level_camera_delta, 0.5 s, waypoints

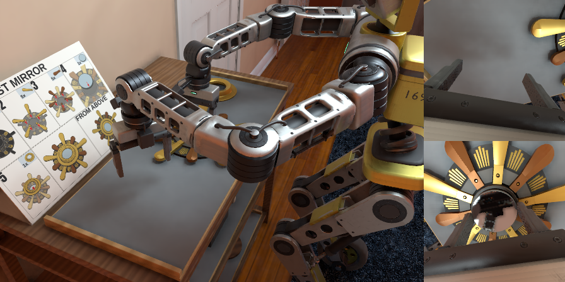R -38 615 903, -3 100 -7, -91 0 42, 79. L -158 582 683, 0 100 1, 87 0 50, 110. Base. Camera 1457, 0 60 80, 100 -1 0

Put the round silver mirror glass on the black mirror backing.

R500506502500500501491 L500500500500500500500 B500500500
